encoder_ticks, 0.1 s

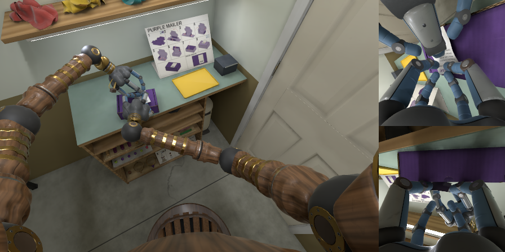R joints 2 30 -70 93 -34 -77 25, 731 183 966, 93 4 -37, 24 71 66, 59, tips 0 -44 178, 37 3 175, 0 35 178, -36 0 178. L joints 37 69 -83 60 102 -77 -35, 813 182 949, -7 -57 -82, -63 66 -40, 21, tips 0 19 177, 22 0 179, 0 -22 179, -18 3 177. Torso joints 415. Base. Head -7 57. Camera 103 -7 1646, 54 -7 -84, -13 -99 0
2072,2394,1257,3111,1658,1175,2331,59,0,-44,178,37,3,175,0,35,178,-36,0,178,2475,2828,1102,2734,3214,1170,1650,21,0,19,177,22,0,179,0,-22,179,-18,3,177,415,0,0,2048,1965,2699

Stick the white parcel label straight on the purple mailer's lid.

2067,2396,1258,3110,1661,1166,2329,86,0,-61,175,64,0,178,0,46,179,-46,0,179,2471,2820,1101,2719,3212,1173,1637,40,0,38,185,23,0,179,0,-23,179,-35,5,184,414,0,0,2048,1965,2699
